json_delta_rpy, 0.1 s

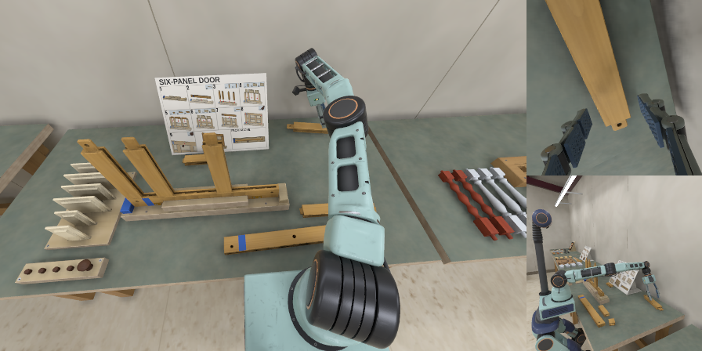R 741 -204 74, 5 -44 -90, 97 -17 14, 66. Base. Camera -6 129 647, 61 -5 -79, -8 -100 0

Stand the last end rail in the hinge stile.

{"arm": {"position": {"x": 0.1, "y": 0.5, "z": -8.2}}}
